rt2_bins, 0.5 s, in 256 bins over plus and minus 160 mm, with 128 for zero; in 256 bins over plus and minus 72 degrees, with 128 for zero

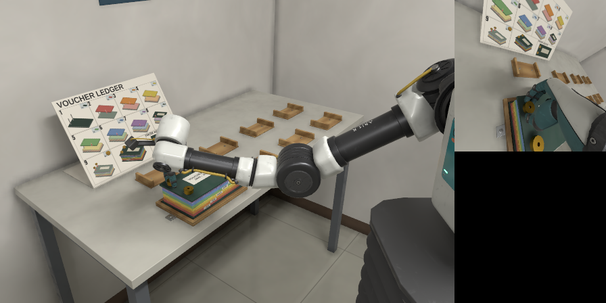R 624 -399 90, 0 1 -100, 25 -97 -1, 18, tips 8 31 123, 25 62 124, 7 65 125, -10 40 59, -21 40 54. Base. Camera 403 517 651, 6 -89 -45, -100 -5 -2

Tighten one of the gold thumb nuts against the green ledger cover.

0 128 128 129 128 128 101 250 132 129 127 127 127 127 128 128 127 127 129 126 128 128 126 128 128 128
